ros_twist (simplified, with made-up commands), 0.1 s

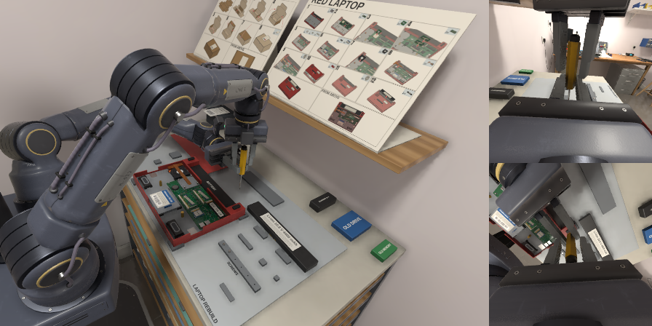R 537 -127 199, 0 0 -100, 87 -49 0, 36. L 537 -123 171, 0 -100 0, -100 0 0, 19. Base. Camera 134 -632 620, 53 64 -55, 81 -58 10

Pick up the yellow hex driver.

right_twist: {linear: {x: 0.000, y: 0.000, z: 0.000}, angular: {x: 0.00, y: 0.00, z: 0.00}}
right_gripper: {position: 0.000}
left_twist: {linear: {x: 0.000, y: 0.000, z: 0.000}, angular: {x: 0.00, y: 0.00, z: 0.00}}
left_gripper: {position: 0.014}
cmd_vel: {linear: {x: 0.000, y: 0.000}, angular: {z: 0.00}}
